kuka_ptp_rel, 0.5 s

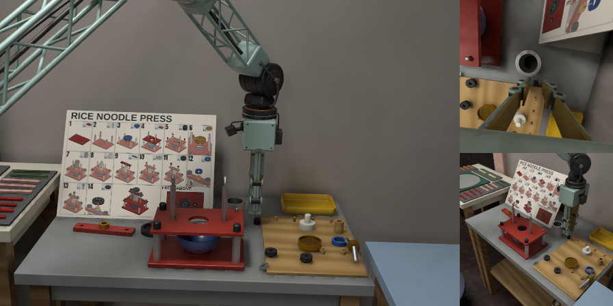R joints -21 49 84 0 47 45, 863 319 821, 0 0 -100, 41 91 0, 34. Torso joints 26. Camera 194 -965 1406, 40 87 -30, 91 -41 3

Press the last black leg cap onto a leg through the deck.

PTP_REL {A1 0.01, A2 0.61, A3 0.20, A4 0.01, A5 -0.82, A6 -0.01}
